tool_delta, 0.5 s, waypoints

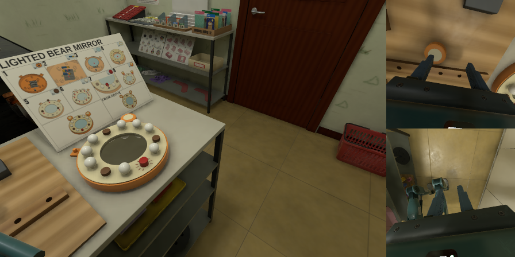R 386 289 95, 0 100 0, 93 0 -36, 30. L -477 361 204, 1 100 1, 65 -2 76, 72. Base. Head 17 39. Camera 446, 0 63 78, 100 0 0

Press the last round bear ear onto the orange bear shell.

R500500500 L494460522501500499500 B500500500 E496500
